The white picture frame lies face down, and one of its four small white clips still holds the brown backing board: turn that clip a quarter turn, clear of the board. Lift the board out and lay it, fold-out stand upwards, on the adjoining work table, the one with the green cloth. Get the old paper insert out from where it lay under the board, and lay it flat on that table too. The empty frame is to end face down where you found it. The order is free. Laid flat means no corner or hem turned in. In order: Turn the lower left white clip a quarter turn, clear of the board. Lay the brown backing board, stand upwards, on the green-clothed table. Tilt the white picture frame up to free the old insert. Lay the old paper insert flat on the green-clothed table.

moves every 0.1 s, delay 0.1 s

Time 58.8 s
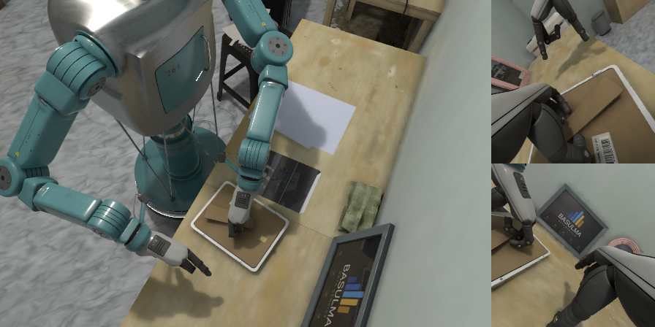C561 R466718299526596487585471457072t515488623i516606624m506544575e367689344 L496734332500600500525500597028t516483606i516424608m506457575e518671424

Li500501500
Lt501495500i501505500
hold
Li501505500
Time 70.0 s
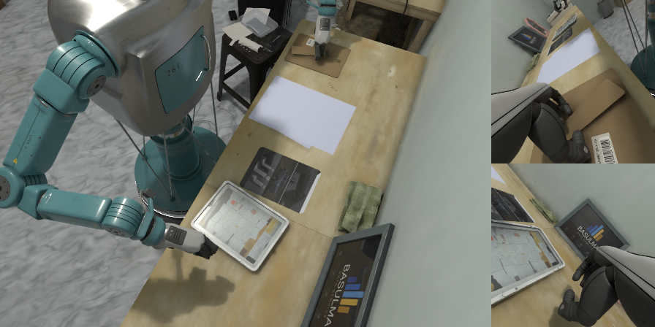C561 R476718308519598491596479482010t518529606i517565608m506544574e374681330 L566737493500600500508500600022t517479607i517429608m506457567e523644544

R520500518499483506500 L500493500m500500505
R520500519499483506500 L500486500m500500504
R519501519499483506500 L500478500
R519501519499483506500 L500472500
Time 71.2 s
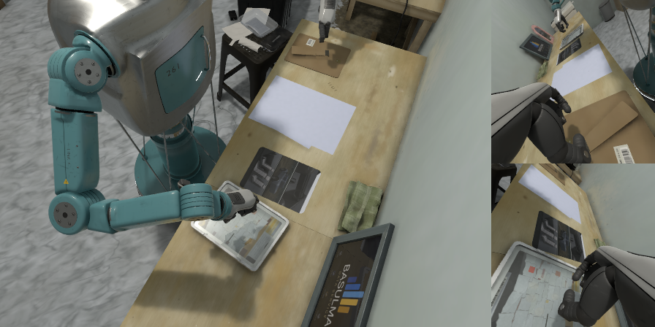C561 R499720333498600491584506554010t518529606i517565608m506544574e414686321 L565715493500600500508500600027t516482607i516423608m506457574e515637548

R517504522499483506500
R517504521498483506500
R516507519498485505500
R513510517499487504500
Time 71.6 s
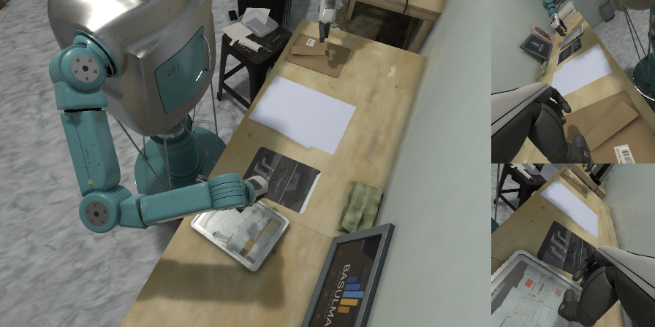C561 R506722341492599487567515573010t518529606i517565608m506544574e429687324 L566715493500600500508500600027t516482607i516423608m506457574e516637548

R508514511500492503500
R503515504500497501500
R501510501
R500504500
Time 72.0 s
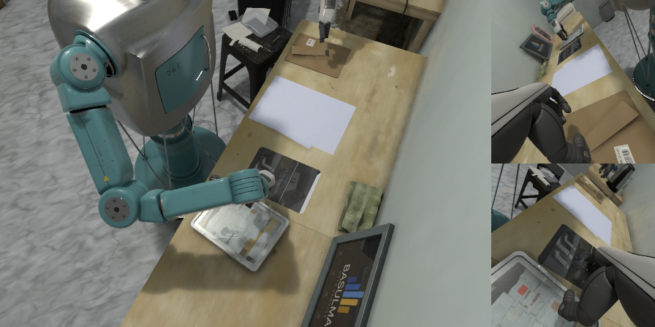C561 R509728345490598486559517579010t518529606i517565608m506544574e433688326 L565715493500600500508500600027t516482607i516423608m506457574e516637548

hold
hold
R500505499 L495497496499500499500t501497500i500503500
R500510499 L488493491497500498500t500498500i500502500
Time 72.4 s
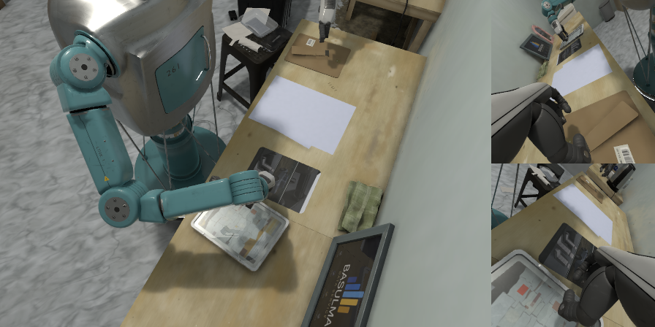C561 R509728345490599486559517579010t518529606i517565608m506544574e433688326 L565715493500600500508500600027t516482607i516423608m506457574e515637549

R500513500 L479488484495499496500t501496499i501504498m500500499e481495509
R500513500 L472485478493499495500t500499500i500501500m500500501
R500513500 L466482473492500494500t500498499i500503499m500500499
R500511500t500503500i500497500 L463480471491500494500t500500501i500501501m500500501
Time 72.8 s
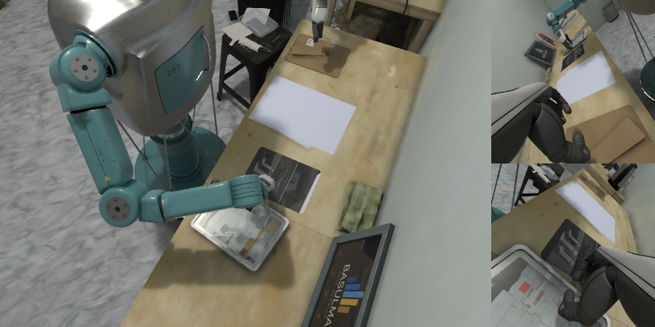C561 R509733345490599486559517579010t518529606i517565608m506544574e432690327 L556710485506599492508507599023t516479606i517427607m506457574e506634552

R500506500t500505500i501495500 L462479470490499494500t501500500i500502500
R500502500 L462480469490499494500t501496499i501505499m500500498
Ri501495500 L462482468491500495500t500499500i500500501m500500501
Ri500495500 L471488474493500496500i500499500m500500501
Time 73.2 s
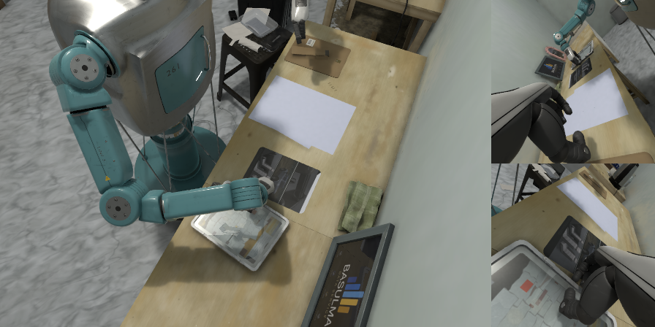C561 R509736345490599486559517579004t518533606i518561608m506544574e432690328 L540701471516597479508520598019t517477606i517430607m506457573e496629555

Rt500501500i499500500 L486495487t500502501
Rt500502500 L497499496
Rt500503500i500501499
hold
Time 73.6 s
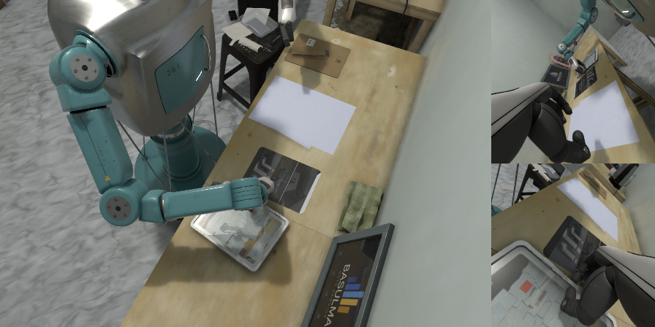C561 R509736345490598486559517579002t517535606i518560608m506544574e432690328 L535699466519595475508524597021t517478607i517428607m506457575e495628555

Rt500503501 L501500499
L503502493499502502500
L505504486499504503500
Rt500502500 L510506475498507505500
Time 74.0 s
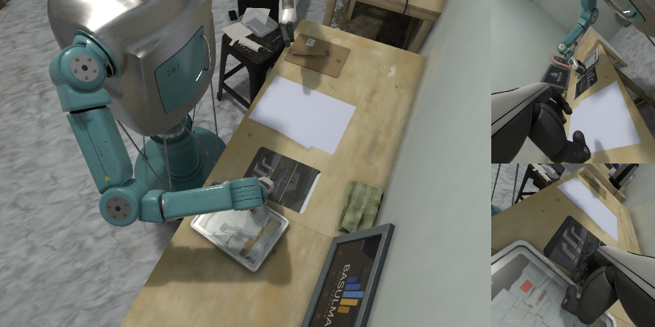C561 R509736345490599486559517579000t517538606i518560608m506544574e432690328 L535699464516595474510525596021t517478607i517428607m506457575e500630554

L512507464497509507500
L510508455496510508500
Rt500497500 L506509451495511508500
R500498500502500499500t501499499i501497499m500500499 L499509450494510508500
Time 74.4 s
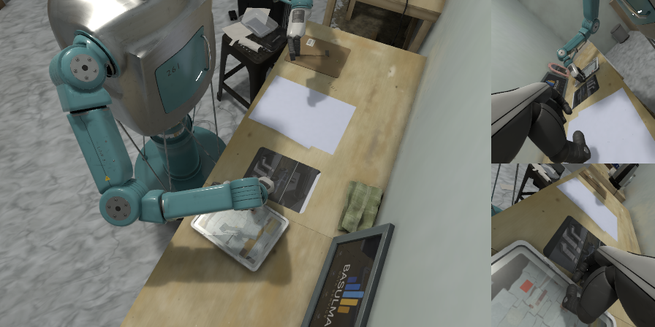C561 R509736345490598486559517579000t517539606i518560608m506544574e432690328 L539703448502595468520531593021t517478607i517428607m506457575e522641545

R500495499503500498500t501502498i501494498m500500497 L492509450493509507500
R499492498504500497500t501506497i501493497 L483508453492507506500
R498492497504500497500i501494497m500500497 L476507456491505505500
R493495489t501505498i501496498m500500497 L469506461491503505500
